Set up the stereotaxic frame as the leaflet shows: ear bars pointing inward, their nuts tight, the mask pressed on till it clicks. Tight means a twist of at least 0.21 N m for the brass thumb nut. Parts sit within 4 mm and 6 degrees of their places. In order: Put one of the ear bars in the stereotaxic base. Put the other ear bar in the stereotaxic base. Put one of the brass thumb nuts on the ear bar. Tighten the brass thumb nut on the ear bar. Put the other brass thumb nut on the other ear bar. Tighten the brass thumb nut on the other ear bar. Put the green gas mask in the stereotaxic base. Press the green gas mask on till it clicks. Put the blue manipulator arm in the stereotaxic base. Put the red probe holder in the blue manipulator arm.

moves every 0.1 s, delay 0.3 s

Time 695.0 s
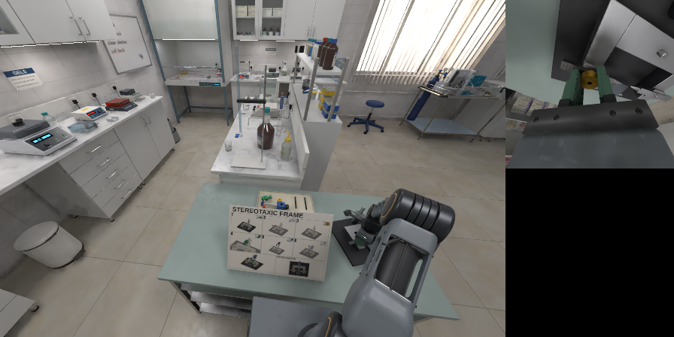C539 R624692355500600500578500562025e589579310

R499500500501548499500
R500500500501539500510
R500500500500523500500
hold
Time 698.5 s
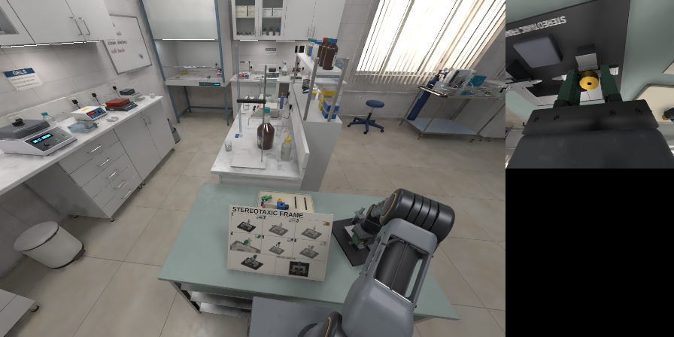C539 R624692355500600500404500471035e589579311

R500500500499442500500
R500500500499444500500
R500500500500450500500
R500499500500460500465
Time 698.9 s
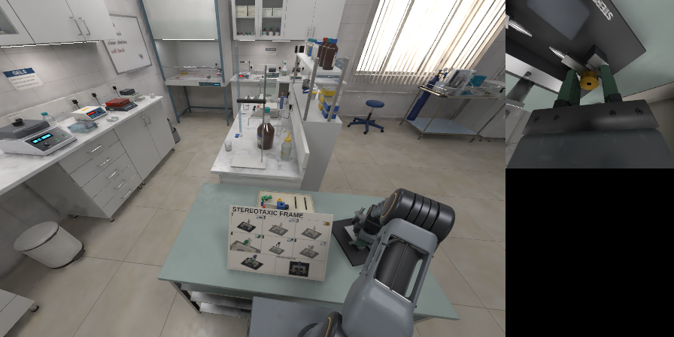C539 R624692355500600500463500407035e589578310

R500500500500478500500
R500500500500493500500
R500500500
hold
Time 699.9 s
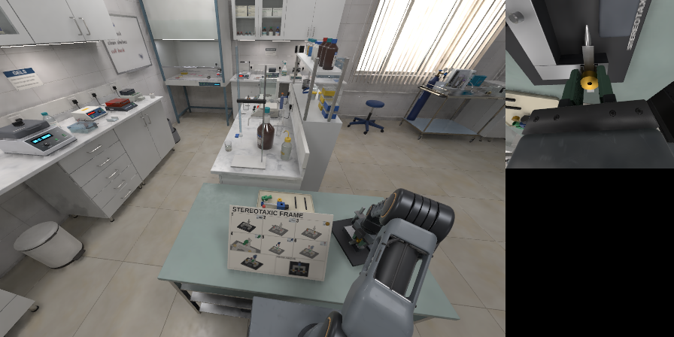C539 R624692355500600500532500405025e589579311

R500500500500554500500
R500500500501557500500
R500500500501557500500
R500500500501558500500
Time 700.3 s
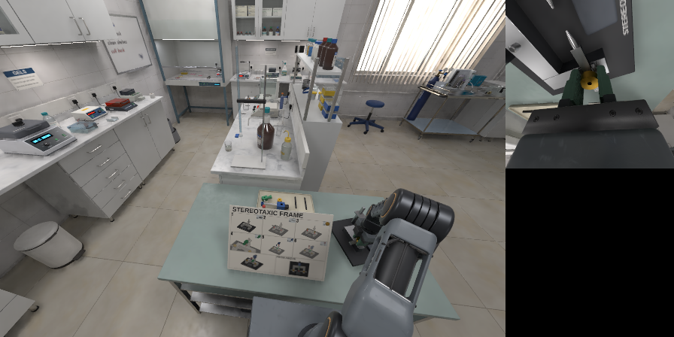C539 R624692355500600500487500401025e589579311

R500500500501558500500
R500500500501558500500
R500500499501558500500
R500500499501558500500
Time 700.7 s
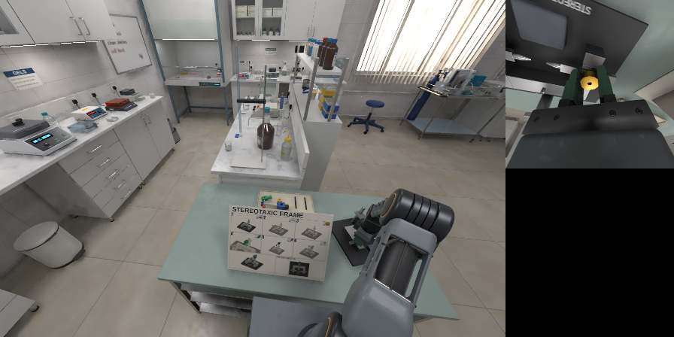C539 R624692355500600500415500447025e589579311

R499500499500557500500
R499500499500557500500
R499500500500558500500
R499500500500558500500
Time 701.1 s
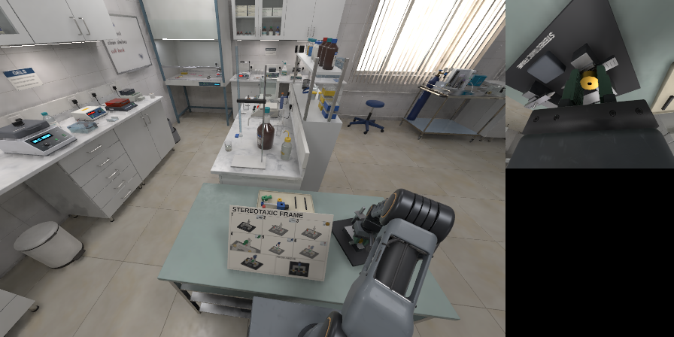C539 R624692355500600500406500533025e589579310

R499500500501557500500
R499500500501558500500
R499500500501558500500
R499500500501558500500
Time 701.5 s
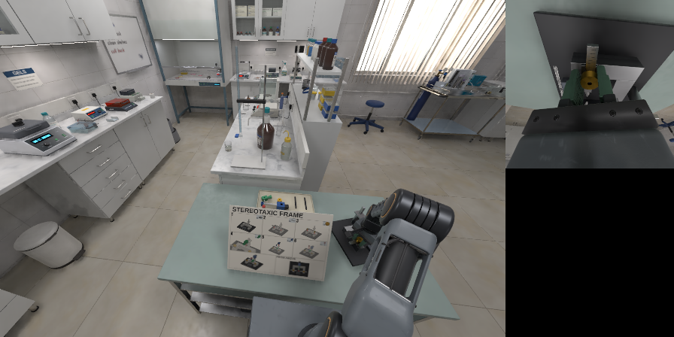C539 R624692355500600500466500594025e589579311

R499500500501557500500
R499500500501557500500
R499500500501558500500
R499500500501558499500
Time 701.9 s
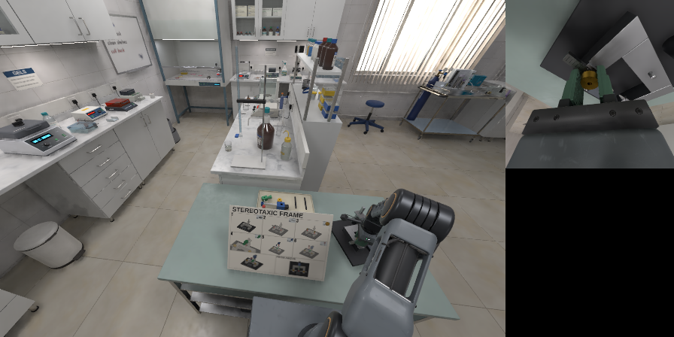C539 R624692355500600500552500585025e589579311

R499500501501556499500
R500500501501550500500
R500500501500540500510
R500500501500523499500
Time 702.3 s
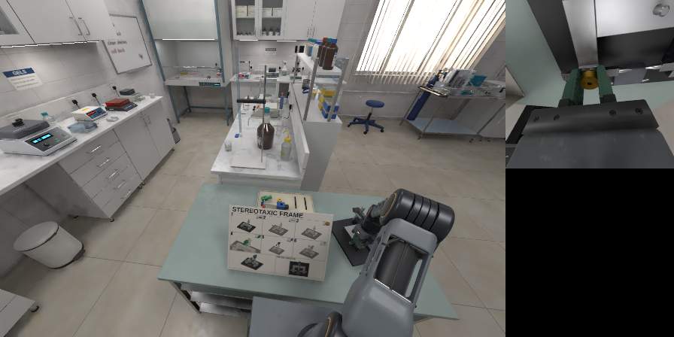C539 R624692355500600500599500514025e589579311

hold
hold
hold
hold
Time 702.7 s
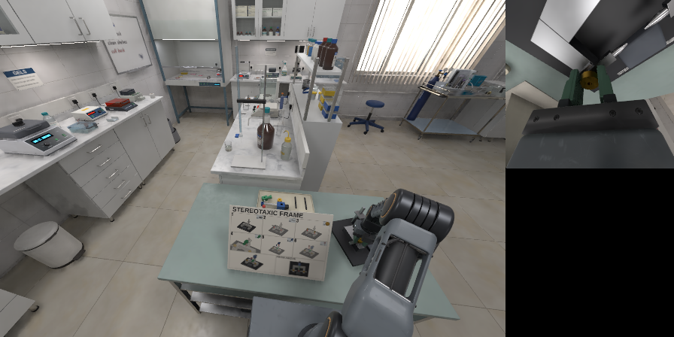C539 R624692355500600500590500456030e589579311

R500500500500483500500
R500500500500465500500
R500500499500454500500
R500500499500446500500
R500500500499443500500
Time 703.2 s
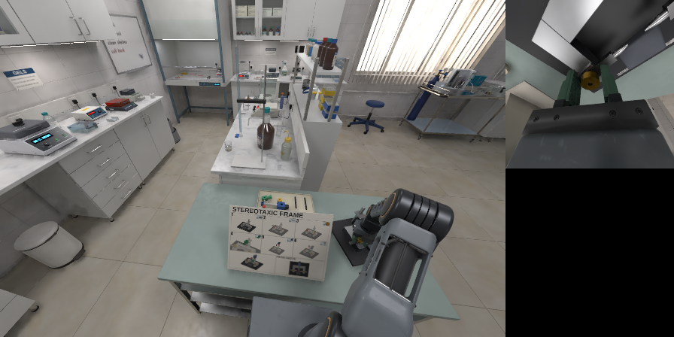C539 R624692355501600500594499466035e589579311

R500500501499443500500
R500500500500442500500
R500499500500442500500
R500499500499442500500
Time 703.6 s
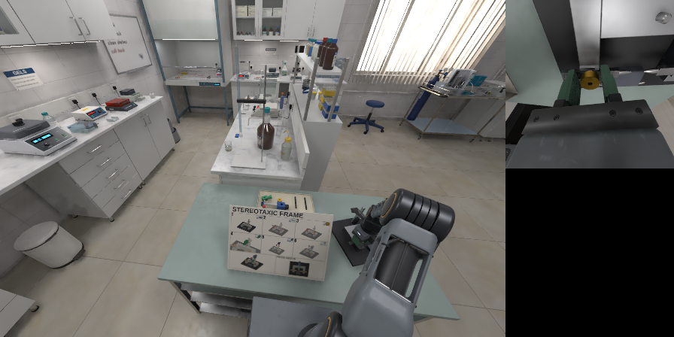C539 R624692355501600500591500542035e589579311

R500500500499442500500
R500501500500443500500
R500500500500443500500
R500500500499442500500
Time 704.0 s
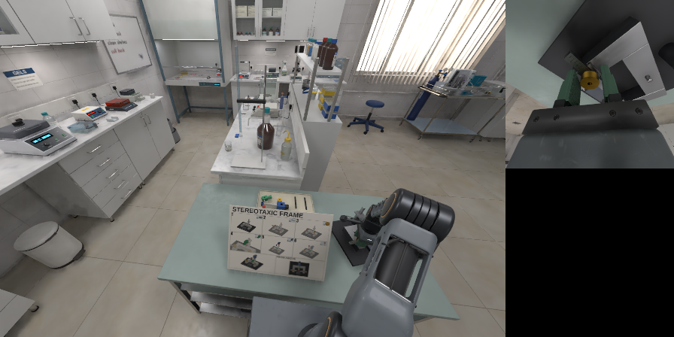C539 R624692355500600500524500597035e589579311

R500500500499442500500
R500500500500442500500
R500500500500443500500
R500500500499443500500
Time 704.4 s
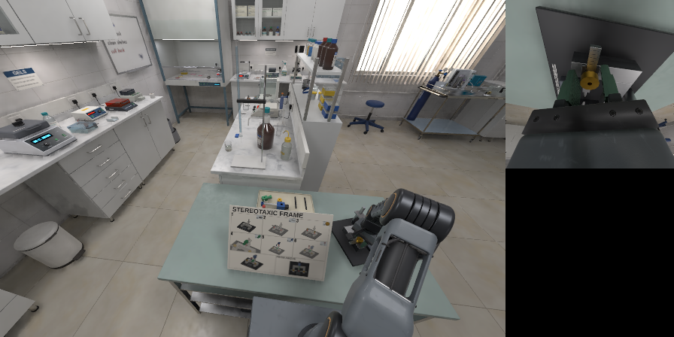C539 R624692355500600500440500580035e589579311

R500500500499442500500
R500500500500442500500
R500500500500443500500
R500499500500443500500
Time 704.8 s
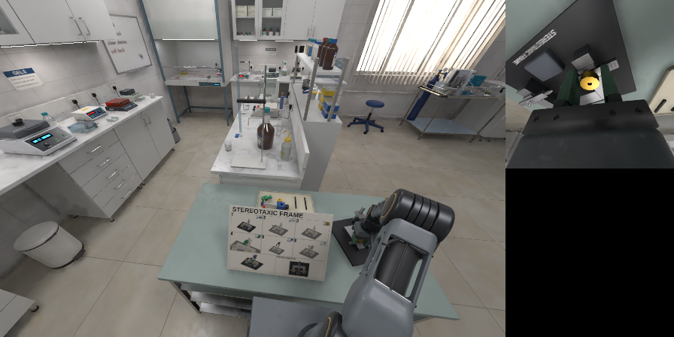C539 R624692355500600500400500504035e589579311

R500500500500442500500
R500500500500442499500
R500500500500444499500
R500500500500450500500
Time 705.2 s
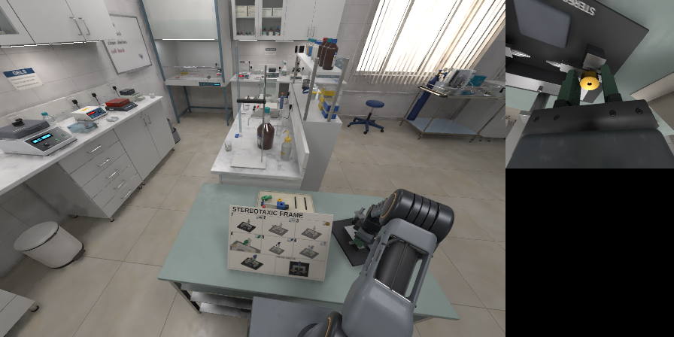C539 R624692355500600500434500425035e589579311

R500500500499460500465
R500500500499477500500
hold
hold
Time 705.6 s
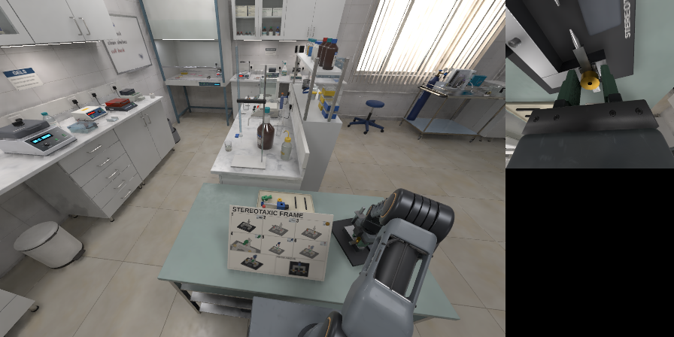C539 R624692355500600500512500401035e589579311

hold
hold
hold
hold
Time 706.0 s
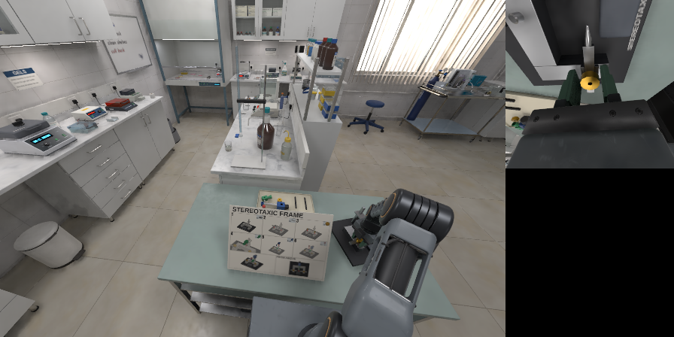C539 R624692355500600499532499405029e589579311

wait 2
R500500500501517500500
R500500500501535500500
R500500500501546500500
R500500500501554500500
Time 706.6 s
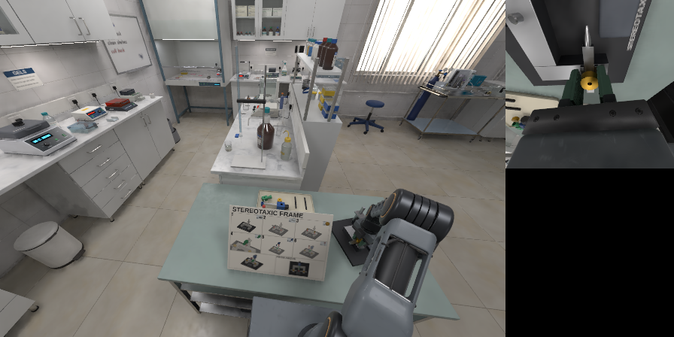C539 R624692355500600499532499405025e589579311

R500500500501557500500
R500500500501557500500
R500500500501558500500
R500500500501558500500
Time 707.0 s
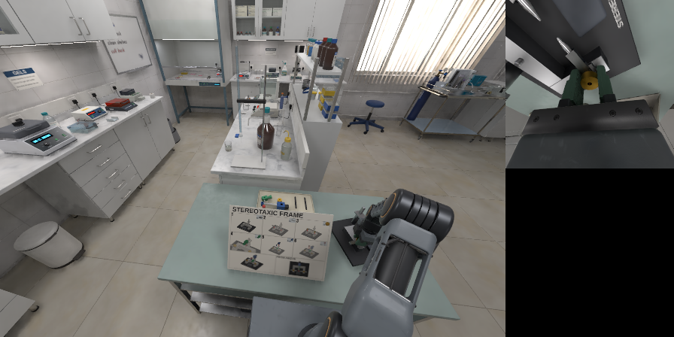C539 R624692355500600499466499406025e589579311

R500500500501558500500
R500500500501558499500
R500500500501558499500
R499500500500557500500
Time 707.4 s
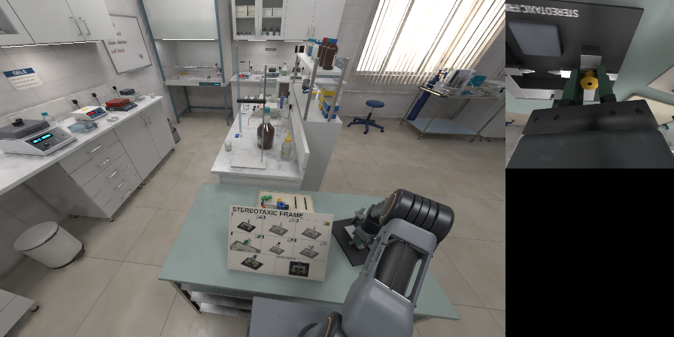C539 R624692355499600500406499467025e589579311

R499500500500557500500
R499500500501558500500
R499500500501558500500
R500500500501558500500
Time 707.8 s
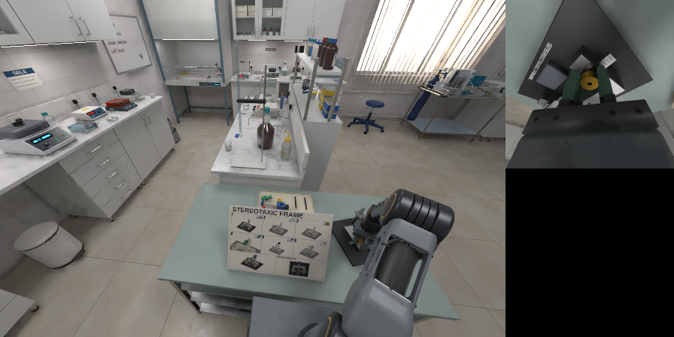C539 R624692355500600500415500553025e589579311

R499500500501558500500
R499500500501557500500
R499500500501557500500
R499500500501558500500
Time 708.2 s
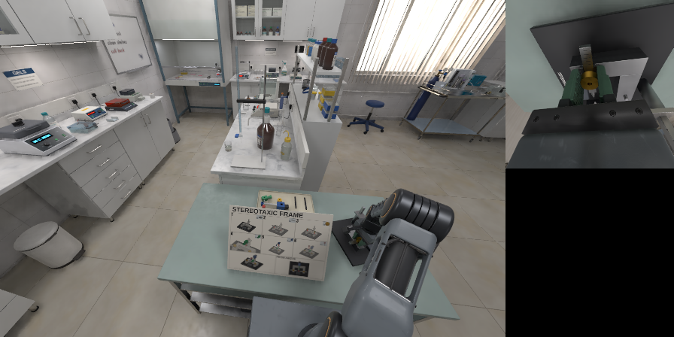C539 R624692355500600500488500599025e589579311

R500500500501558500500
R500500500501558500500
R500500500501558499500
R500500500501556499500
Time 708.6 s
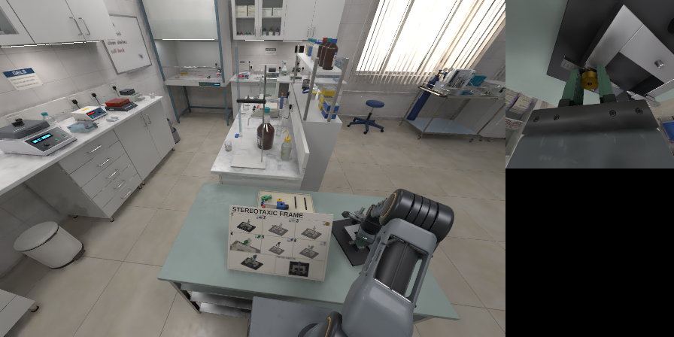C539 R624693355500600499569501572025e589579311

R500500500501549499500
R500500500501540499510
R500500500500523500500
R500500500500507500500
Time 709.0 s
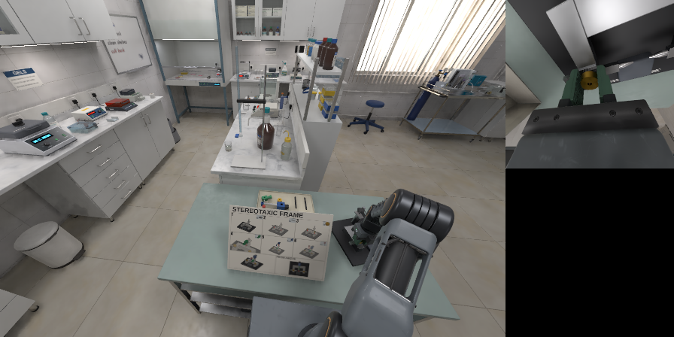C539 R624693355500600500600500492025e589579311

hold
hold
hold
R500499500500483500500
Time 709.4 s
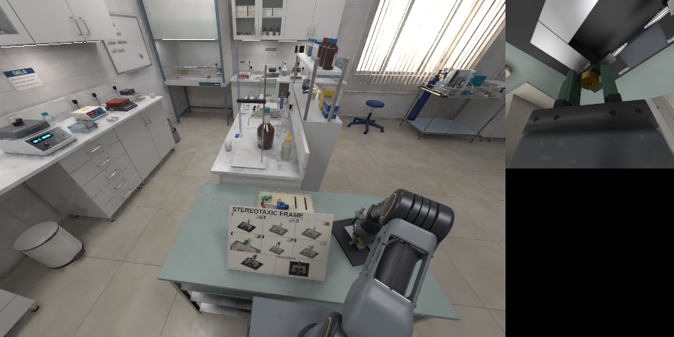C539 R624693355499600500590500456035e589579311

R500499500500465500500
R500500500500454500500
R500500500500447500500
R500500500500443500500
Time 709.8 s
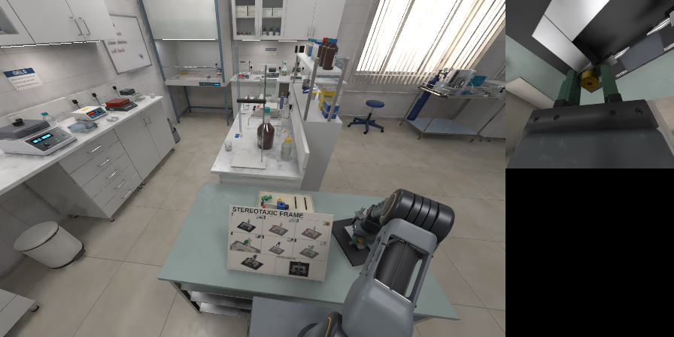C539 R624692355500600500596500473035e589579311

R500500500500442500500
R500500500500442499500
R500500500500442499500
R499500500499443500500
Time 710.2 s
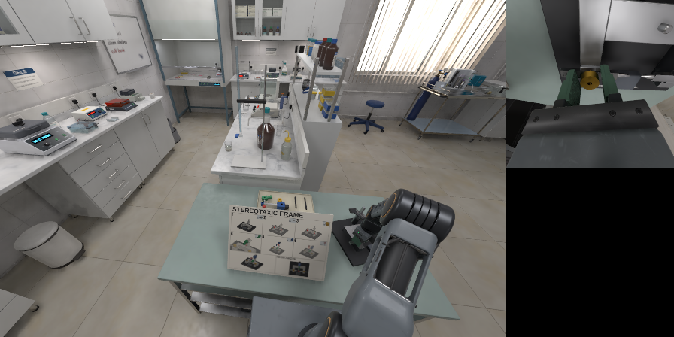C539 R624692355500600500585500552035e589579311

R500500500499443500500
R500500500500442500500
R500500500500442500500
R500500500499443500500
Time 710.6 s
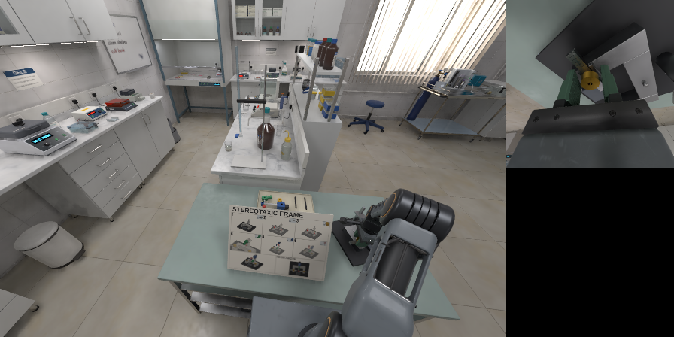C539 R624692355500600500513500599035e589579311

R500500500499443500500
R500500500500442500500
R500500500500442500500
R500500500499442500500
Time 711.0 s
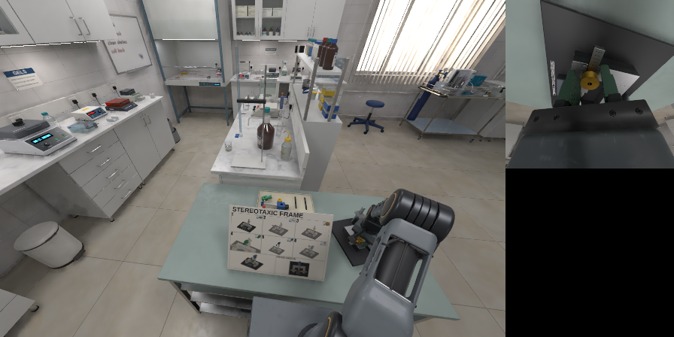C539 R624692355500600500432500573035e589579311

R500500500499442500500
R500500500500443500500
R500500500500443500500
R500500500500442500500
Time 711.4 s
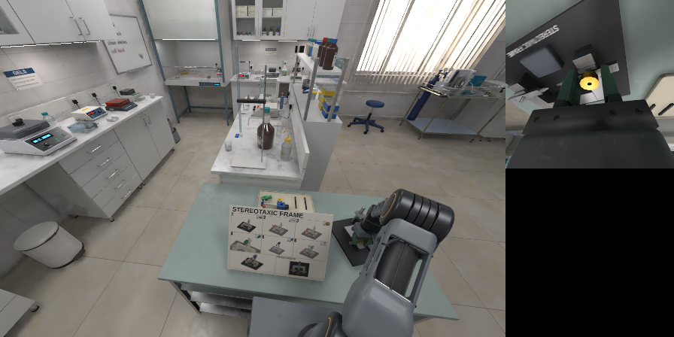C539 R624692355500600500400500492035e589579311

R500500500500442500500
R500500500500443500500
R500500500500444500500
R500500500500450499500
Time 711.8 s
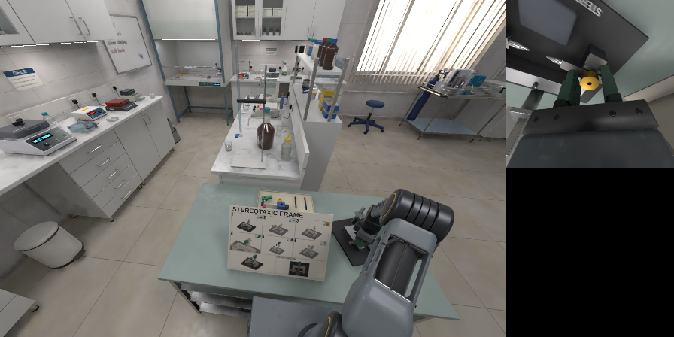C539 R624693355500600500443500418035e589579311

R500500500500460499465
R500499500500477500500
hold
hold
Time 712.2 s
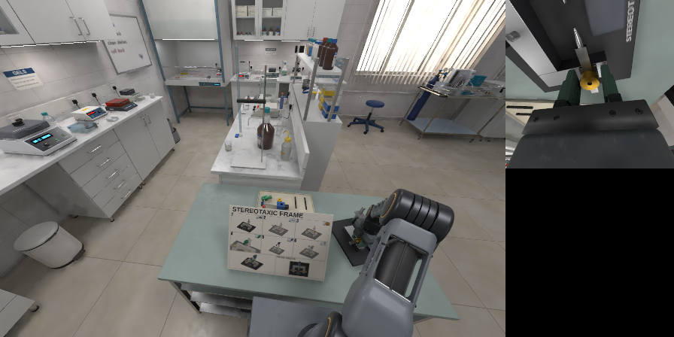C539 R624693355500600500519500402035e589579311

hold
hold
hold
hold
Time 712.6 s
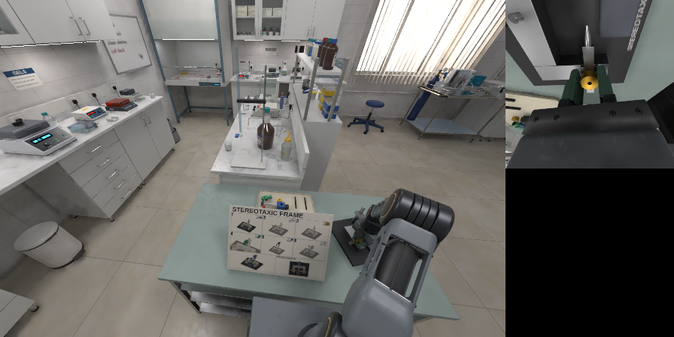C539 R624692355500600500532500405025e589579311

R500500500500517500500
R500500500500535500500
R500500500500546500500
R500500500500553500500
R500500500501557500500
R500500500501558500500
